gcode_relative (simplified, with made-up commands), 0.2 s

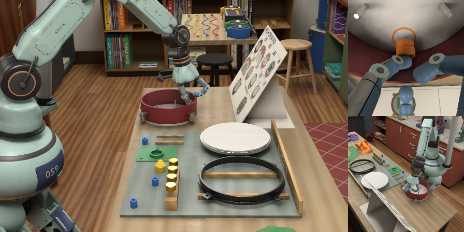R 377 415 900, 20 6 -98, 22 97 11, 10, tips 0 1 146, 17 9 109, -16 10 108. Base. Camera 938 -1162 1538, -34 86 -38, 93 36 -3

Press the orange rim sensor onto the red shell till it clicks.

G91 G1 X-2.2 Y-1.2 Z-0.5 A0.0 B0.0 C0.0 S9.6
